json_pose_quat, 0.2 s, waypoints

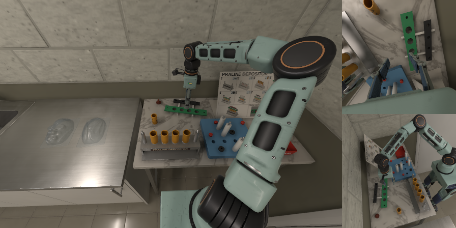R 546 19 158, -1 0 -100, 99 -16 -2, 66. Base. Camera 0 132 647, 68 -2 -74, -3 -100 0
{"arm": {"position": [0.546, 0.019, 0.158], "rotation": [0.006, -0.761, -0.649, 0.004], "gripper": 0.066}, "base": [0.000, 0.000, 0.000]}

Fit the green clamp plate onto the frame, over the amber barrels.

{"arm": {"position": [0.590, 0.012, 0.131], "rotation": [-0.003, -0.772, -0.636, 0.001]}}
